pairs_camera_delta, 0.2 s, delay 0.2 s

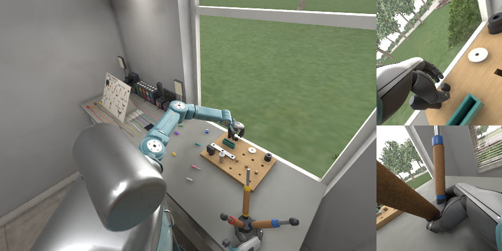R 254 434 772, 8 -33 94, 100 -1 -9, 60, tips 15 9 124, 24 85 126, 7 83 125. L 315 73 1132, 6 76 65, -87 36 -34, 38, tips 15 -20 125, 24 -73 126, 7 -73 126. Base. Camera 863, -6 -76 -65

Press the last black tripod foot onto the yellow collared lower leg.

R: grip=-15 thumb thumb_x=+1 thumb_y=+18 thumb_z=-2 index index_x=+0 index_y=-7 index_z=+0 middle middle_x=+0 middle_y=-9 middle_z=-1 | L: position x=+1 y=+10 z=+8 grip=-14 thumb thumb_x=+0 thumb_y=-7 thumb_z=+0 index index_x=+0 index_y=+8 index_z=+0 middle middle_x=+0 middle_y=+7 middle_z=+0 | base forward=+0 left=+0 turn_left=+0.0
